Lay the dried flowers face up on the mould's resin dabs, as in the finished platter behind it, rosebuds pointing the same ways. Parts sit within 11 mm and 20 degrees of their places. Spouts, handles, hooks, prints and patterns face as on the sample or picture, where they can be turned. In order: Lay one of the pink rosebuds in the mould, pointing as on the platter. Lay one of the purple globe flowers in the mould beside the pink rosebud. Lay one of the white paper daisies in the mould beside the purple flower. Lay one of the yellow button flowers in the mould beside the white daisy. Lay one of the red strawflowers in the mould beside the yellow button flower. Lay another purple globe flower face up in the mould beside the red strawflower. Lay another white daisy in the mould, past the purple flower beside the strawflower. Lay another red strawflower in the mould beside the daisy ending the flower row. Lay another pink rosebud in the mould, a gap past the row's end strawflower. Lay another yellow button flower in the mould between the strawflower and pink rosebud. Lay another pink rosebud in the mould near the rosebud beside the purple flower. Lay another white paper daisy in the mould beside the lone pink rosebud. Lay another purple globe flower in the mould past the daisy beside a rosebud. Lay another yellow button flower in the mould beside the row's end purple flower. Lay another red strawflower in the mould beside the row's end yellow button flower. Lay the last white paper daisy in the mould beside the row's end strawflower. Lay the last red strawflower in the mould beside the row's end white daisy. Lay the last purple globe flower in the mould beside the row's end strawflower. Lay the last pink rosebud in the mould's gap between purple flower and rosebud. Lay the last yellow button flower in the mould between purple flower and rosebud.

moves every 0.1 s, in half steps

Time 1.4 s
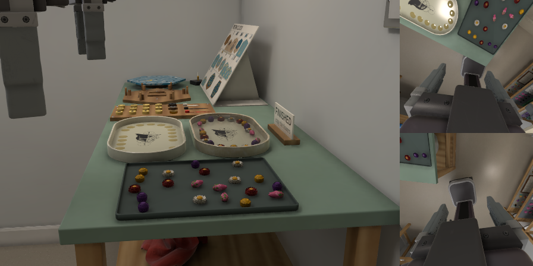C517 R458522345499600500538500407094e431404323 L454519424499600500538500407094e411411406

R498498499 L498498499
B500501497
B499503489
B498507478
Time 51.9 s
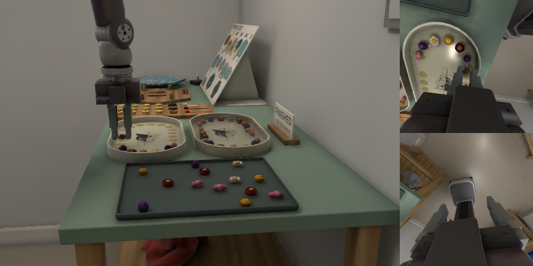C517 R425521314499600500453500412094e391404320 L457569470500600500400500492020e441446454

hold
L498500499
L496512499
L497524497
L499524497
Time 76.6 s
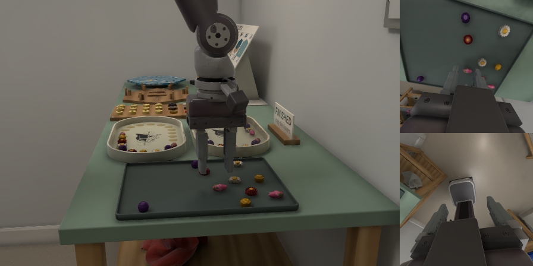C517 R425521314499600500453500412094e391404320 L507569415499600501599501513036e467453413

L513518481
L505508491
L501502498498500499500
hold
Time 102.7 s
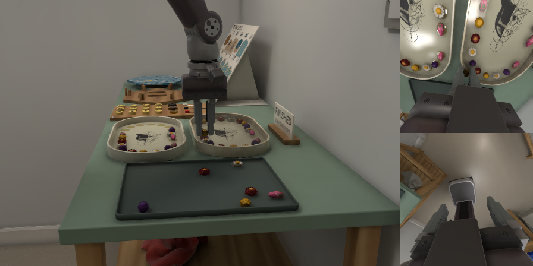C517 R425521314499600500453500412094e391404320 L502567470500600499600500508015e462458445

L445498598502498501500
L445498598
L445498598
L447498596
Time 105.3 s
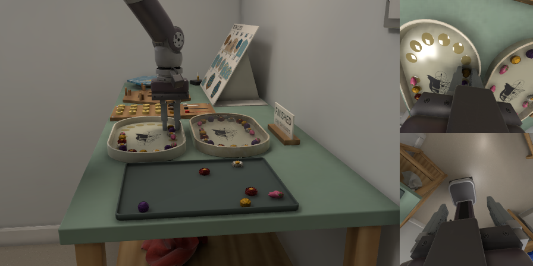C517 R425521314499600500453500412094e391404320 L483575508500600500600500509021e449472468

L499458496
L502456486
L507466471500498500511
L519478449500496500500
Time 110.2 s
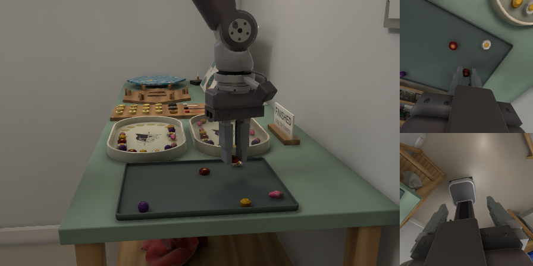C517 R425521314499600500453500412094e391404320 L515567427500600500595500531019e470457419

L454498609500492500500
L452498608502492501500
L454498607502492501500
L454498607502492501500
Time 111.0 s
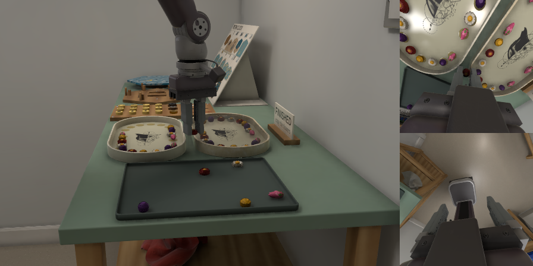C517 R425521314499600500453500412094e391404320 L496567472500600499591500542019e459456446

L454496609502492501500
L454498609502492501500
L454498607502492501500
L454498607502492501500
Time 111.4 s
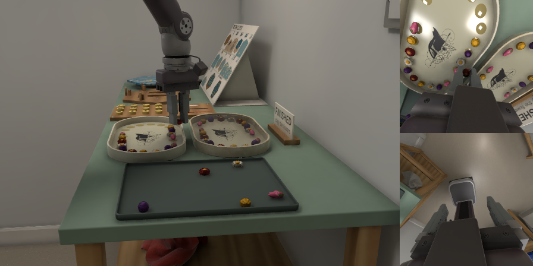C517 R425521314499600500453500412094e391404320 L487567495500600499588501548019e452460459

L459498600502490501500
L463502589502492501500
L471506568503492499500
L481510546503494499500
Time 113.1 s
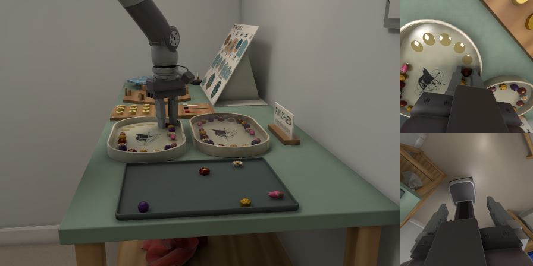C517 R425521314499600500453500412094e391404320 L480575514500600500584500554025e446475470

hold
hold
hold
L499476497
L499458496
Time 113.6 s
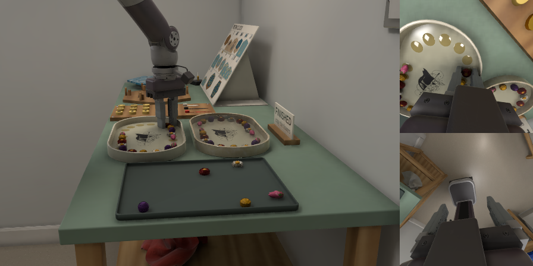C517 R425521314499600500453500412094e391404320 L480574514500600500584500554025e446474470

L504454487500502500500
L511466472499504502509
L524478453499508502500
L534488433500510500500
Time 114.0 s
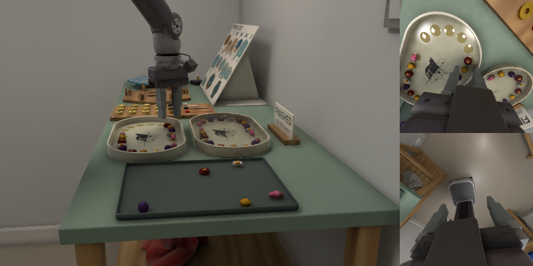C517 R425521314499600500453500412094e391404320 L483567509500600500586500551034e448466467

L543494419500510500500
L549496409498510499500
L551498403498510499500
L551500403498510499500
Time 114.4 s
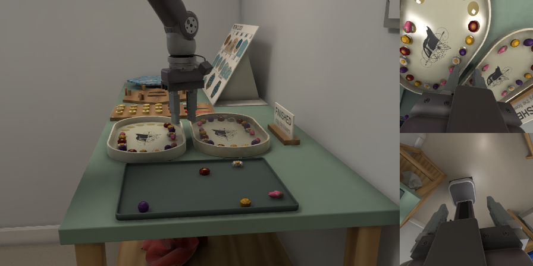C517 R425521314499600500453500412094e391404320 L493566491500600500589500545034e455461458

L550498405500510500500
L550498405500510500500
L550498405498510499500
L550498405498510499500
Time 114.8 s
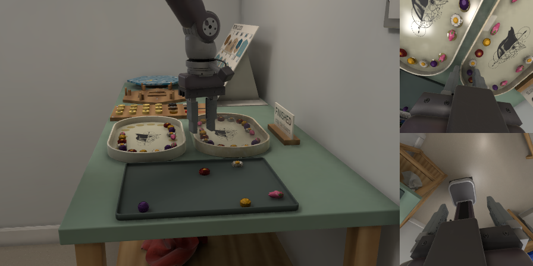C517 R425521314499600500453500412094e391404320 L504567471499600501592500538034e462459446

L550496405498510499500
L549496407498510499500
L548500412499510497500
L540506423499510497500
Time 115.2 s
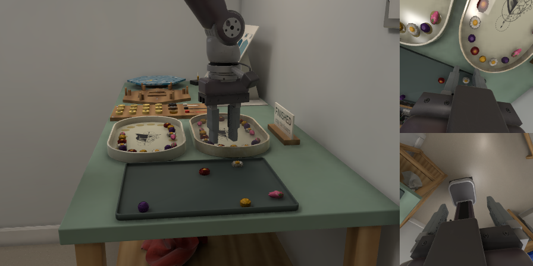C517 R425521314499600500453500412094e391404320 L514567452499600500595500531034e468460435

L530514440498510499500
L519520460500508500500
L511516480
L503508490499502497500
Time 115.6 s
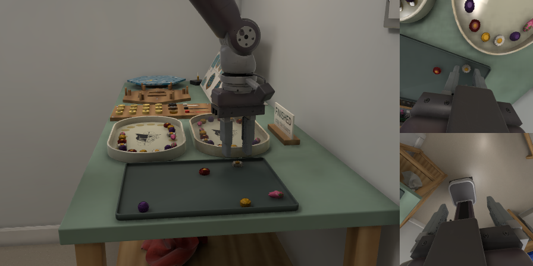C517 R425521314499600500453500412094e391404320 L519571442499600501597501526034e471465429

L499502497
hold
L498496499500500500500
hold
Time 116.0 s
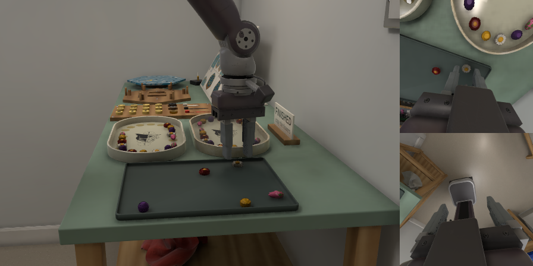C517 R425521314499600500453500412094e391404320 L520571442500600500597500525034e471465429

hold
L497512501
L497524501
L498524499
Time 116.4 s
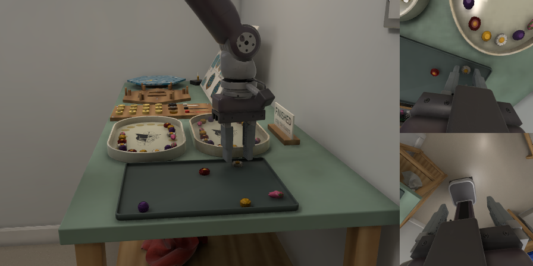C517 R425521314499600500453500412094e391404320 L520574442500600500597500525034e471468429

L498514499
L496506499
hold
hold
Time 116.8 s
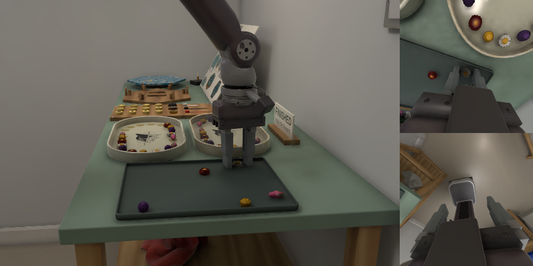C517 R425521314499600500453500412094e391404320 L520576442500600500597500525034e472470429

L498498499500500500485
hold
hold
hold
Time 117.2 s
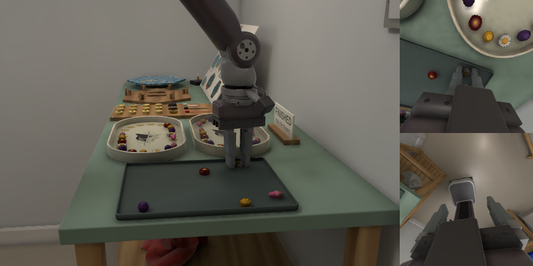C517 R425521314499600500453500412094e391404320 L520576442500600500597500525021e472470429

L496498499500500500496
hold
hold
L498482499500500500496
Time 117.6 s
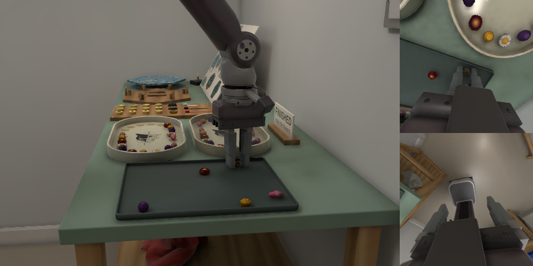C517 R425521314499600500453500412094e391404320 L520576442500600500597500525020e472470429

L497464501500500500509
L490456511501494498490
L481460525500488500500
L469470549500482500509
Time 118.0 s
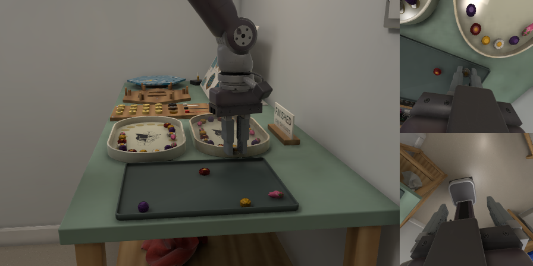C517 R425521314499600500453500412094e391404320 L518569445500600500596500529020e470463431

L457482568500476500500
L447492586500474500500
L442496595502474501500
L438498600502474501500
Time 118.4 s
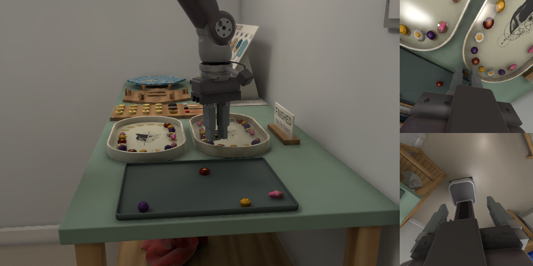C517 R425521314499600500453500412094e391404320 L508567462500600500589500546020e465459441

L437496602502474501500
L438496600500474500500
L438498600502474501500
L438498600502474501500
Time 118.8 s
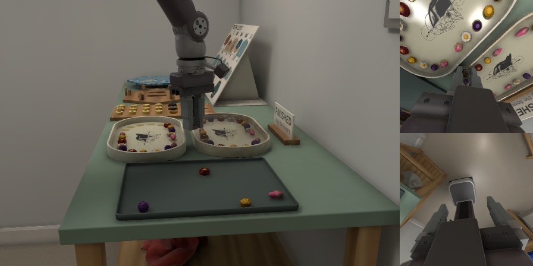C517 R425521314499600500453500412094e391404320 L496567482500600499578500562020e457459454

L437498602502474501500
L437498602502474501500
L438496600502474501500
L442498593500474500500
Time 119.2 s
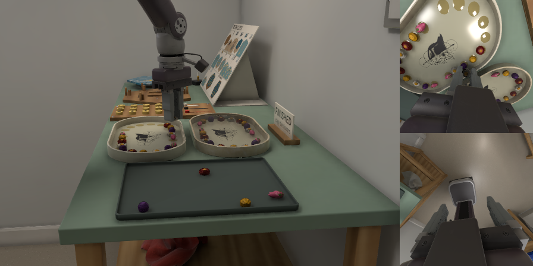C517 R425521314499600500453500412094e391404320 L483567504500600500565500576020e449462465

L449502580502474501500
L461508561502476501500
L474510542502480501500
L486508523502486501500
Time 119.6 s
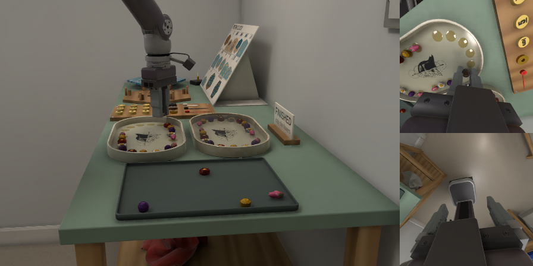C517 R425521314499600500453500412094e391404320 L475568517500600499551501586020e443468472

L493506508
hold
hold
hold
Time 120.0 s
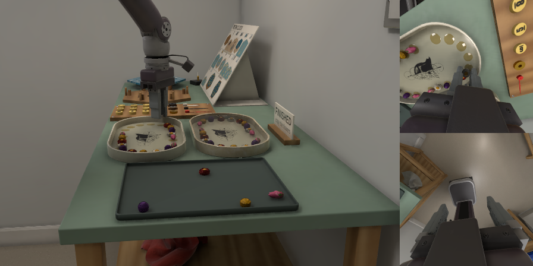C517 R425521314499600500453500412094e391404320 L474570518500600500549500587020e443469473

L500498500
hold
L498504499
L498518499
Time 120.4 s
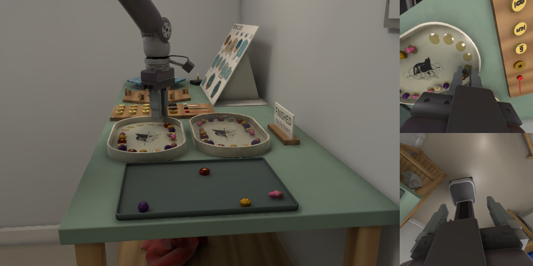C517 R425521314499600500453500412094e391404320 L475570519500600500549500587020e443470473

L498524499
L500524500
L500514500
L499506497
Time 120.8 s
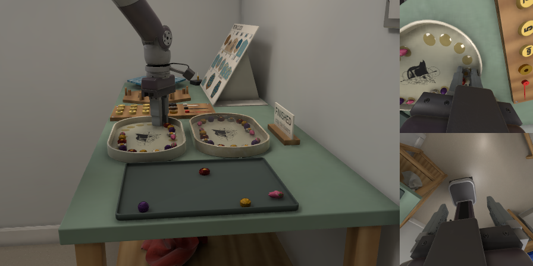C517 R425521314499600500453500412094e391404320 L475575519500600500549500587020e443475473

L499500497500500500510
L497500497500500500507
hold
L498498499
hold
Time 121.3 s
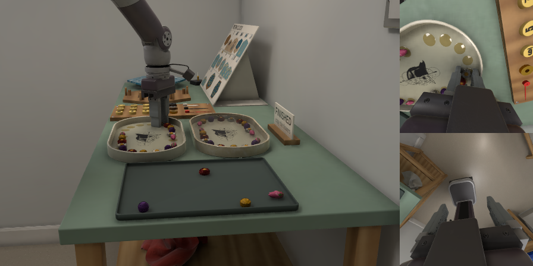C517 R425521314499600500453500412094e391404320 L475575519500600500549500587027e443475473

hold
hold
L499476497
L499458496
L502454486500502500500e497466489
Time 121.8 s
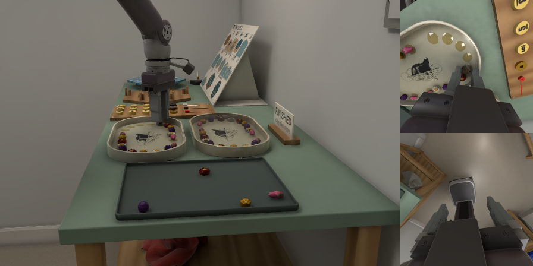C517 R425521314499600500453500412094e391404320 L475570518500600500549500587027e443471473

Re499500502 L505466472498506499505e503468484
L514478452500510500500
L520488431500512500500
L527494412500514500500
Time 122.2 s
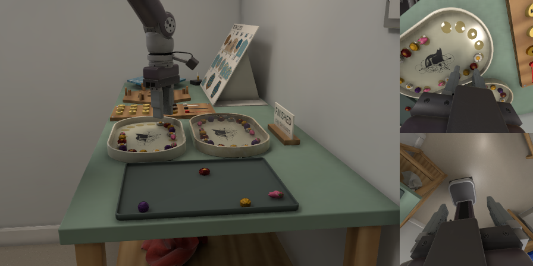C517 R425521314499600500453500412094e391404320 L478567507500600501555499583032e445463468

L530498402498514499500
L531498399498512499500
L531498399498512499500
L531498399500514500500
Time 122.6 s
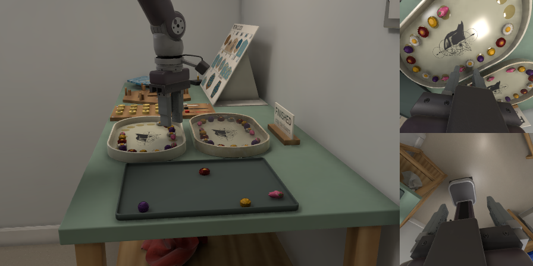C517 R425521314499600500453500412094e391404320 L485567486500600501563500578032e451456458

L531498399500514500500
L531498399497512501500
L529498398497512501500
L531498399498514499500
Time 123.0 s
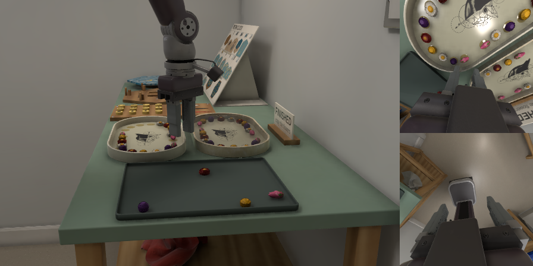C517 R425521314499600500453500412094e391404320 L492567465499600501570500571032e456452446

L531498399498514499500
L531498399498514499500
L530498401498512499500
L529502406498512499500
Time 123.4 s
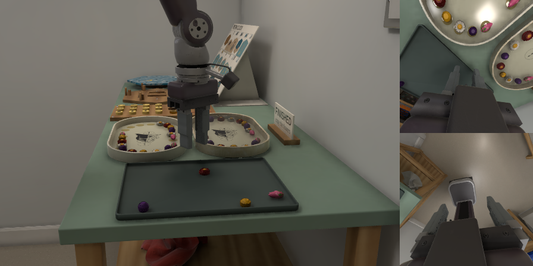C517 R425521314499600500453500412094e391404320 L498567445499600501577500564032e461451433

L525506416498514499500
L519514437498512499500
L512520456498510499500
L506518477
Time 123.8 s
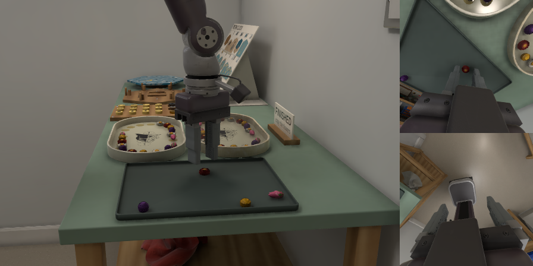C517 R425521314499600500453500412094e391404320 L502570433499600500582501558032e465454425

L503508490501504498500
L499502497
hold
hold
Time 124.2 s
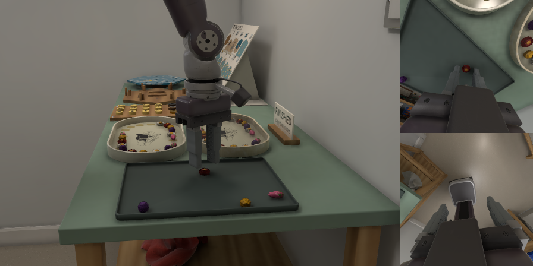C517 R425521314499600500453500412094e391404320 L502571432500600501582500557032e465455424

L498510499
L498524499
L498524499
L498514499
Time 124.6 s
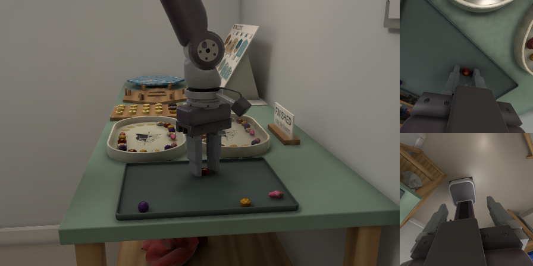C517 R425521314499600500453500412094e391404320 L503575432500600500582500557032e466458424

L498506499
hold
hold
L498496499500500500485
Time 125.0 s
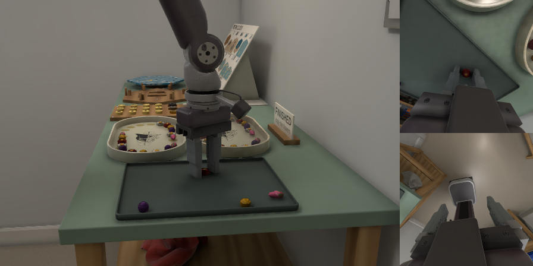C517 R425521314499600500453500412094e391404320 L502576432500600500582500557031e467459424

hold
hold
hold
hold
hold
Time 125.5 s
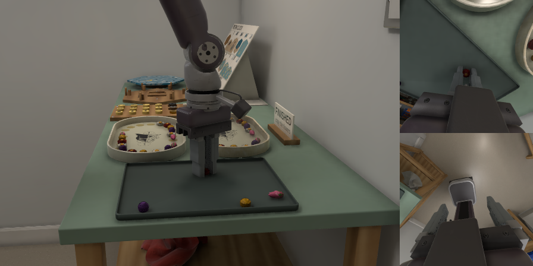C517 R425521314499600500453500412094e391404320 L502576432500600500582500557018e467459424

L498480499
L497464501500498500500
L492458512500494500500
L487462527500488500500
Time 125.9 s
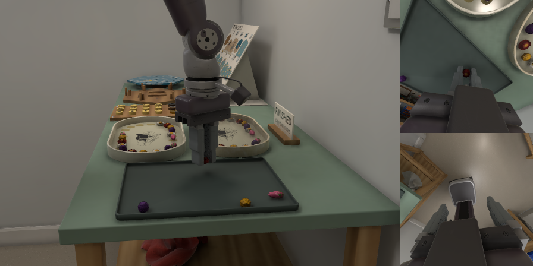C517 R425521314499600500453500412094e391404320 L502570434500600500581500559018e465454425

L478472548498480499500
L471484568500474500500
L463492587500472500500
L459496598500472500500
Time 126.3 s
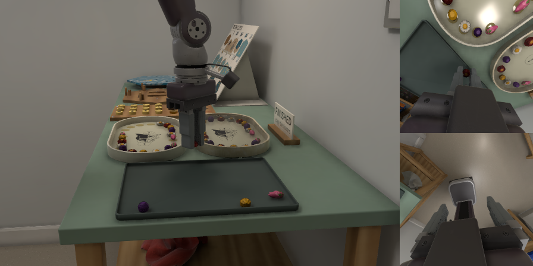C517 R425521314499600500453500412094e391404320 L496567449500600499568500573018e461451433

L456498601500472500500
L454498603502474501500
L456498603502472501500
L456498601502472501500
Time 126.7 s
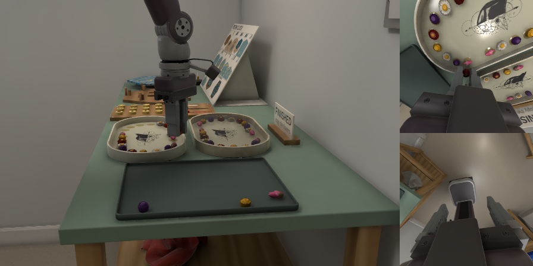C517 R425521314499600500453500412094e391404320 L487567471500600499552501585018e455451447

L456498601502472501500
L456498601502474501500
L458498604502472501500
L458498604502472501500
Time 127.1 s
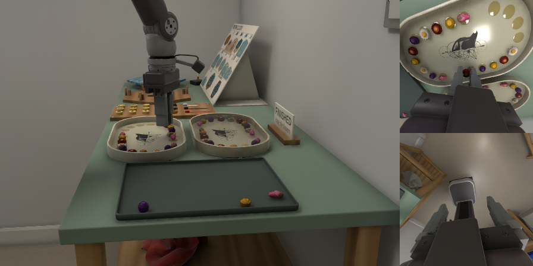C517 R425521314499600500453500412094e391404320 L479567492500600499534501594018e449455459

L456498603502472501500
L457498600502472501500
L461498594502472501500
L464502583502474501500
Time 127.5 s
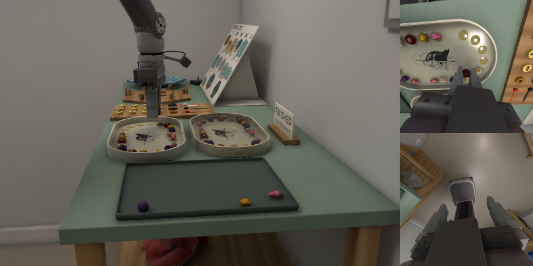C517 R425521314499600500453500412094e391404320 L471567512500600499515501599018e442461470

L473506563502476501500
L482510542502478501500
L490510524502486501500
L495506509
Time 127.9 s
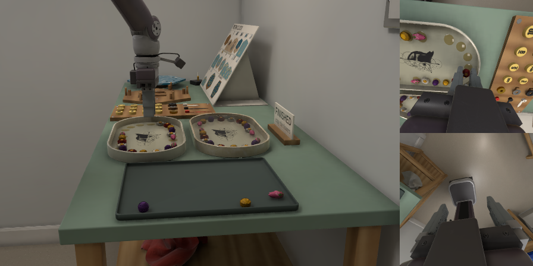C517 R425521314499600500453500412094e391404320 L467569520499600499502501600018e439468474

L497502501
hold
hold
hold
L501510498
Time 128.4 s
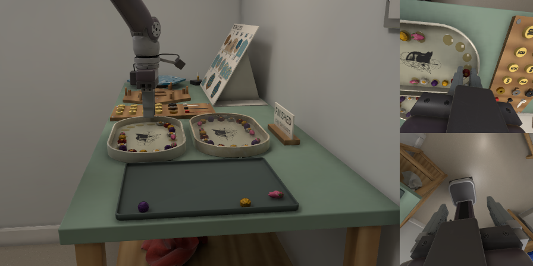C517 R425521314499600500453500412094e391404320 L467570521499600500502500600018e439468475

L500524500
L498526499
L498520499
L498510499
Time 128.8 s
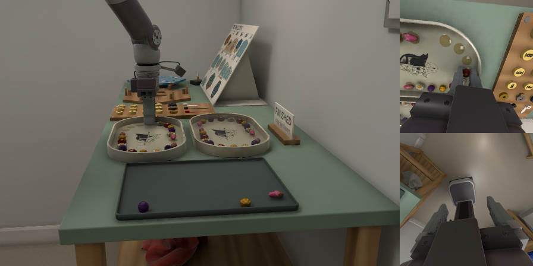C517 R425521314499600500453500412094e391404320 L468575521499600500502500600018e440473475

L499504497501500498507
hold
hold
hold
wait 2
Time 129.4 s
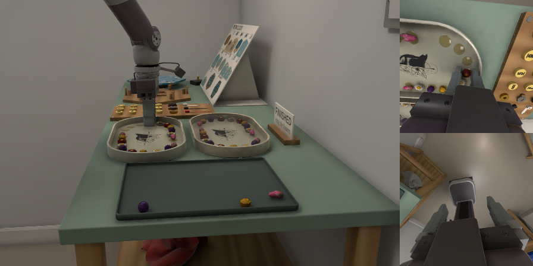C517 R425521314499600500453500412094e391404320 L468575521500600500502500600025e439473475

L498476499
L499458497
L501454485500506500500
L500466466500516500503
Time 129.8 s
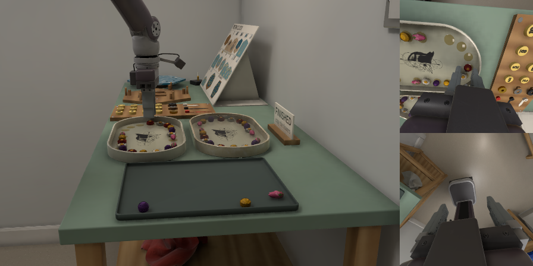C517 R425521314499600500453500412094e391404320 L468568519500600500505500600025e439467474

L503478440500526500500
L506488418499532502500
L508494399499534502500
L508498387500536500500e515460448
